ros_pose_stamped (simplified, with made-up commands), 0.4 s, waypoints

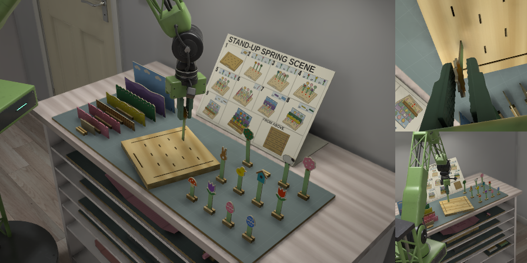R 734 197 103, -4 -3 -100, -71 -70 5, 16. Base. Camera 1149 -917 806, -27 80 -53, 95 32 1
pose: {position: {x: 0.7343, y: 0.1972, z: 0.1029}, orientation: {x: 0.922, y: -0.385, z: -0.011, w: 0.022}}
gripper: {position: 0.0160}
base: {forward: 0.0000, left: 0.0000, turn_left: 0.000}

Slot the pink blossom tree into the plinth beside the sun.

pose: {position: {x: 0.7448, y: 0.1960, z: 0.1525}, orientation: {x: 0.922, y: -0.386, z: -0.010, w: 0.022}}
base: {forward: 0.0000, left: 0.0001, turn_left: 0.000}
